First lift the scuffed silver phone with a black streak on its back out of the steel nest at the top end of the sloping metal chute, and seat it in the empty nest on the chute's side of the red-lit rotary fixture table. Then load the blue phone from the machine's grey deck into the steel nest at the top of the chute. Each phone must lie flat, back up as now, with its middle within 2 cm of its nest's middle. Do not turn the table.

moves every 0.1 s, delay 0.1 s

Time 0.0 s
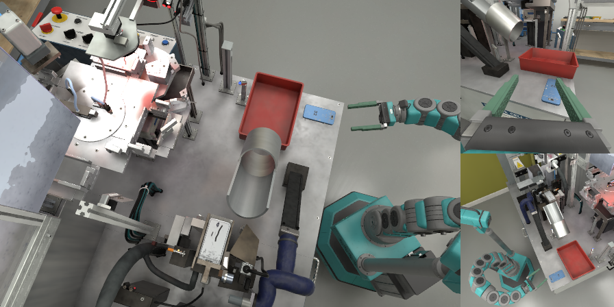C572 R608772376402521497499506600080e705735328

hold
R500497499
R500491500e500491500
R500483500e500483501
R500476500e499478499
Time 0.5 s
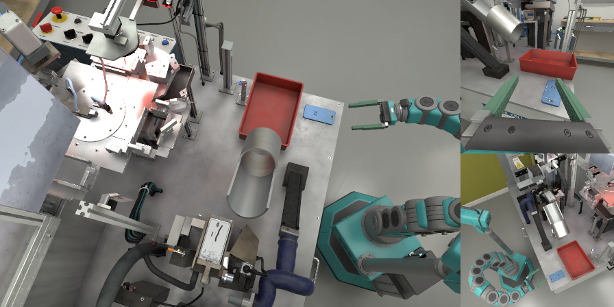C572 R608769376402521497499506600080e705734328

R500475499e499478498
R499478499e500479499
R500479500e500479500
R500480500e500480501
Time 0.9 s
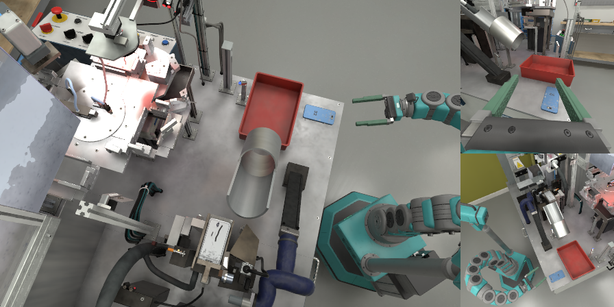C572 R608759375402521497499506600080e705724328

R500482500e501481501
R500486500e502484502
hold
hold
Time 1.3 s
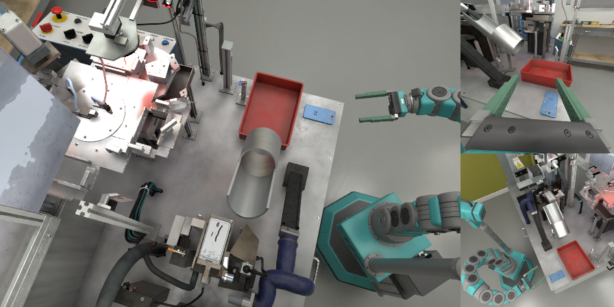C572 R608752376402521498499506600080e705716328

hold
hold
hold
R499494497500499499492
R498488494501498498500
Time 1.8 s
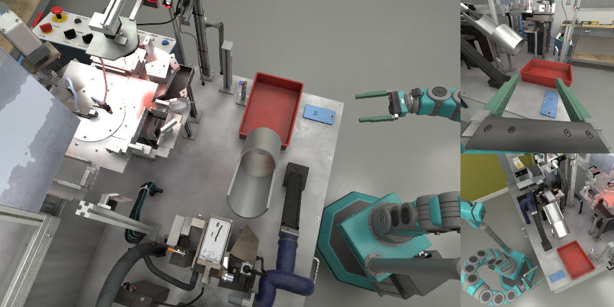C572 R608752376402521497499506600080e705715328

R496479488501496498500
R493472482501495497500
R489467475502493496500
R485464471502492496500
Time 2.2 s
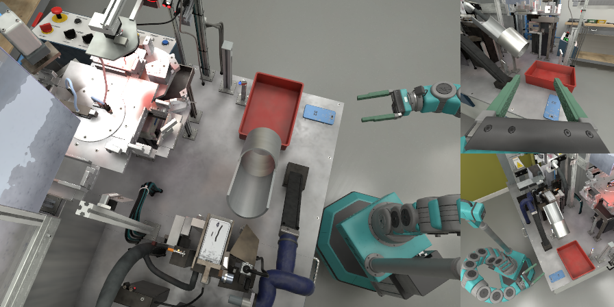C572 R606742369404527492493505600072e698705322

R480467466502492495500
R477471463502492496500
R474474461502492496500
R472477461502491496500
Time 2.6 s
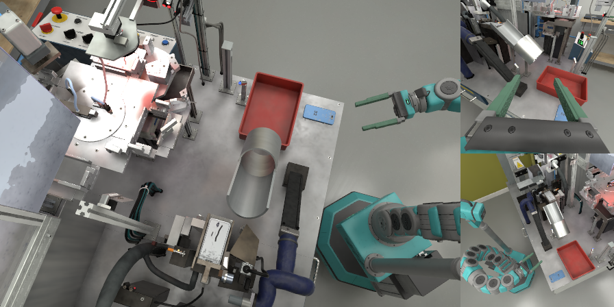C572 R598729356407534483483502599072e690697315

R470480462502491496500
R468482464502492496500
R464482466502493497500
R462483468501494498500
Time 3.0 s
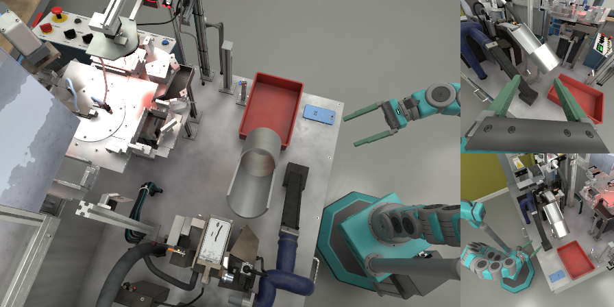C572 R585721339413542473471501596072e678689307

R461484470500495498500
R460485470500495499500
R460485470501496499500
R460485470501496499500
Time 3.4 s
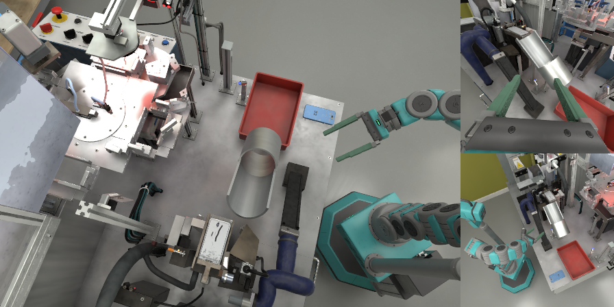C572 R567714325418546467463501593072e664685302

R460485470501496499500
R459487471500496499500
R459488471500496499500
R459490472500496499500
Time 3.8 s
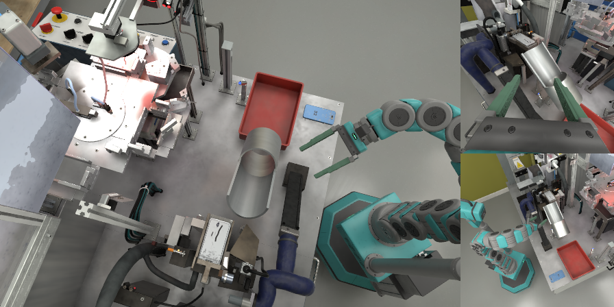C572 R549708311422550463457500590072e649682298

R460489471501496500500
R461490472501495500500
R462493473500494500500
R465496475499494501500
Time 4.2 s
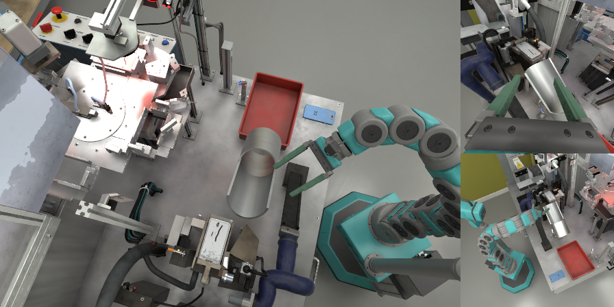C572 R531704298426554458451500587072e633683298

R468501477499493502500
R471503477498492502500
R472506479498492502500
R472506480498491502500
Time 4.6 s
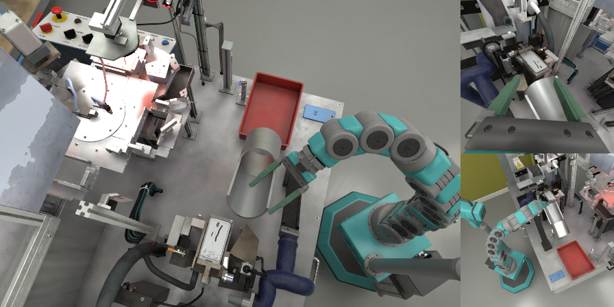C572 R517704286432554450441500581072e619686301

R472505479498491503500
R472507481498491502500
R476505483499492502500
R480505487499494502500
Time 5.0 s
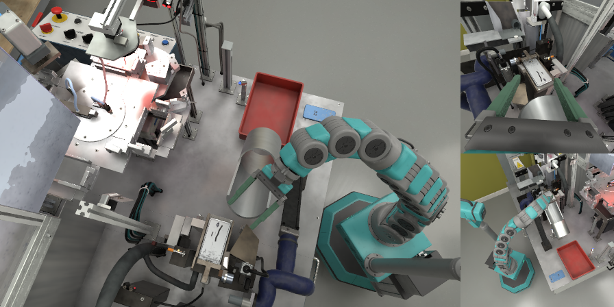C572 R505707276439552440430500572072e604692307

R486503491498496502500
R492501494498497501500
R497499497
R499499500500500501500
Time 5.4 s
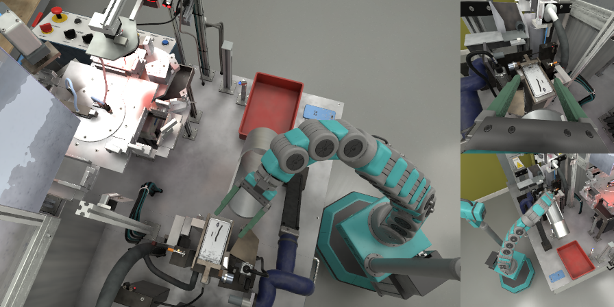C572 R498709271443551435425500566072e594698311

R501499501
hold
R500500500
R498503497500498500500
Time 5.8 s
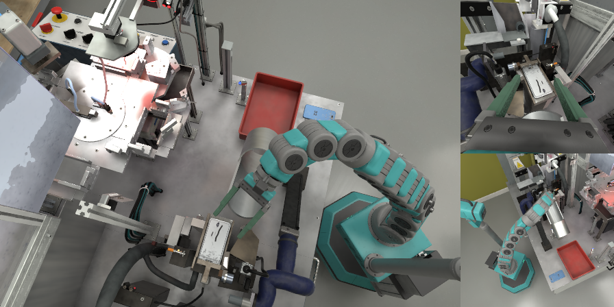C572 R497709271443550435425500566072e594698311

R495507494500495500500
R491513490500492500500
R489516485500490500500
R488518485500489500500e459533514
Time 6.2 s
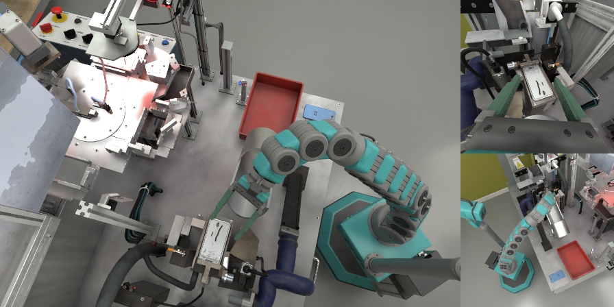C572 R495713268447551432421500561072e587702314

R489514486500490500500e459532508
R491514487500492500500e460533504
R494514491500493500500e467530500
R496511494500495500500e477520494
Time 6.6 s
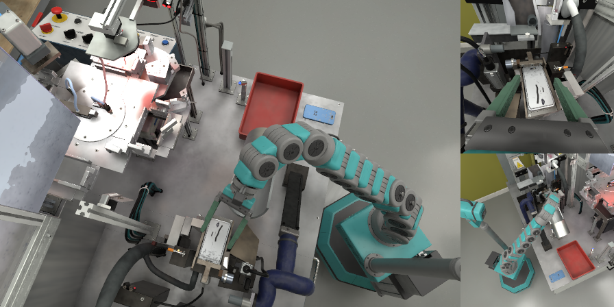C572 R489721262458552425412500548072e568719318

R499509494500495500500e487510489
R500510495e492504492
R501509497500498500500e496501496
R502504499500498500500e501500499
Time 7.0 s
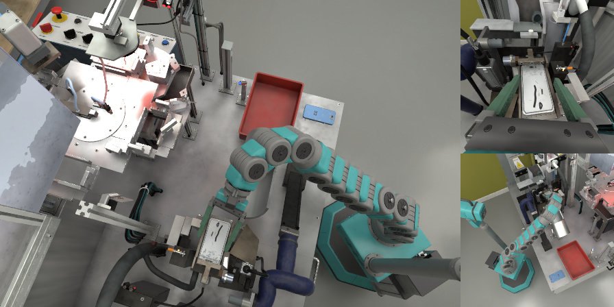C572 R487726260463551423410500543072e565721315

R502502499e501497499
Re500499499
hold
R501500500
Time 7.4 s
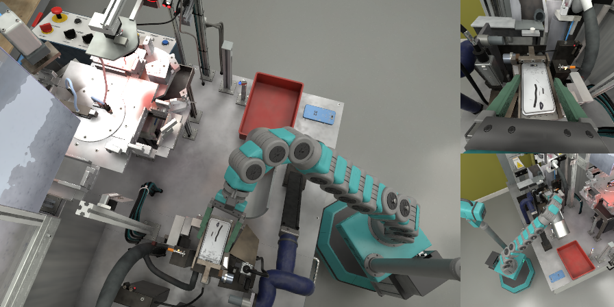C572 R488726260464551422409500542072e565720315

R501500500500501500460
R501500500500501500460
R501500500500500500460
hold
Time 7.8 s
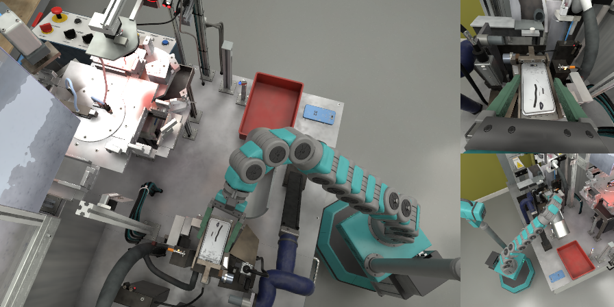C572 R488726260464551422409500542072e566718315

R501500499499500500490
R499500500499501500490
R499500500499502500490
R499500500499502499490
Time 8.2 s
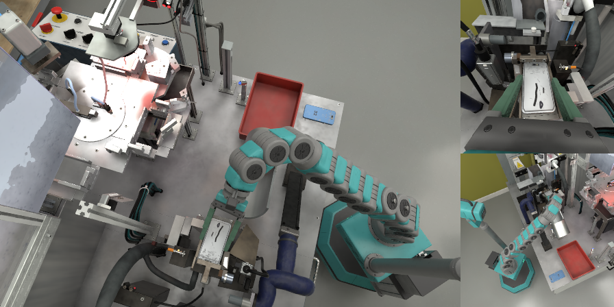C572 R488726260465552422409499541062e565720315

hold
hold
hold
hold
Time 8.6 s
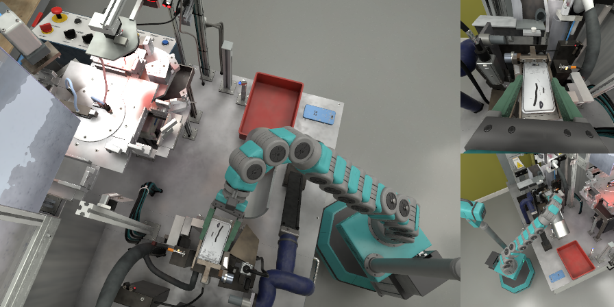C572 R488726260465552422409500541062e565720315

hold
Re500500500
hold
Re498503503
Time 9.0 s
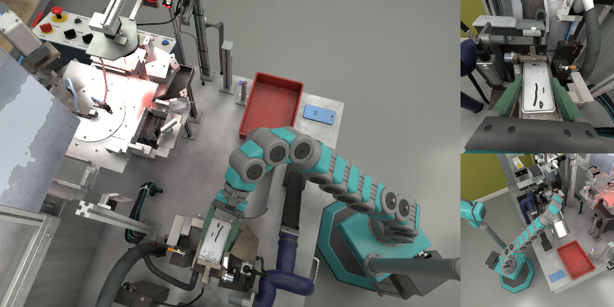C572 R488726260465552422409500541062e564722316

hold
R499499499e498502502
R499497499e498502498
R499497500e499499493
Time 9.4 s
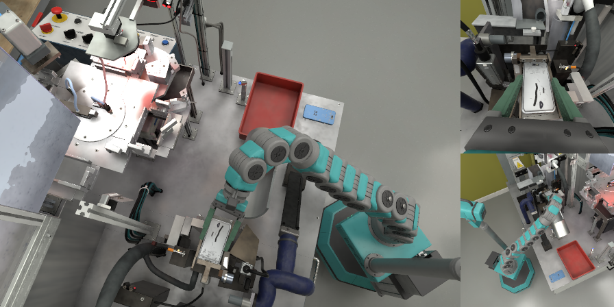C572 R488726260465552422409500541062e563723316

R500496499e498501495
R500496500
hold
R500495500500502501500
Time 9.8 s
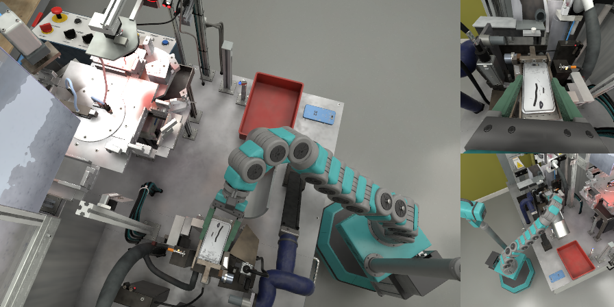C572 R488726260465552422409501541061e563723316

hold
R500496500
hold
hold
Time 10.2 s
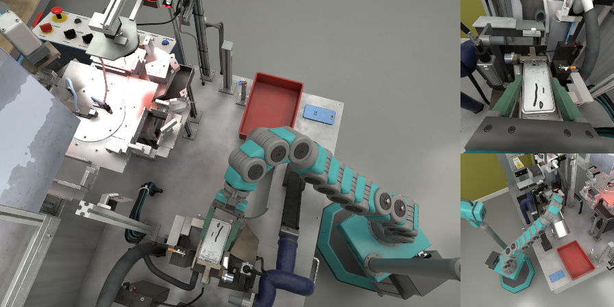C572 R488726260465552422409500541061e562724316

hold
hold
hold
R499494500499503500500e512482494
